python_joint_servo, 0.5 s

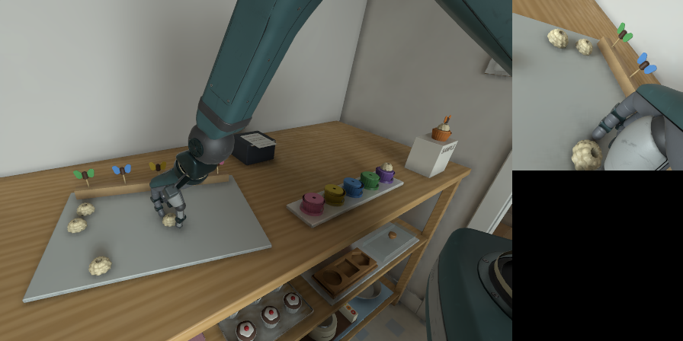R joints 9 41 112 -10 0, 615 -72 843, 0 0 -100, 99 -16 0, 27, tips 15 18 125, 15 76 126, 7 43 74. Torso joints 636. Base. Camera 268 265 1213, 36 -81 -47, -90 -44 7
arm.servo_j([0.156, 0.719, 1.954, -0.180, 0.003])
arm.gripper.move(0.027)
arm.move_thumb(0.015, 0.018, 0.125)
arm.move_index(0.015, 0.076, 0.126)
arm.move_middle(0.007, 0.043, 0.074)
torso.move(0.636)
base.move(0.000, 0.000, 0.000)

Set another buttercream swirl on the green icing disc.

arm.gripper.move(0.014)
arm.move_thumb(0.015, 0.026, 0.125)
arm.move_index(0.015, 0.066, 0.126)
arm.move_middle(0.007, 0.044, 0.074)
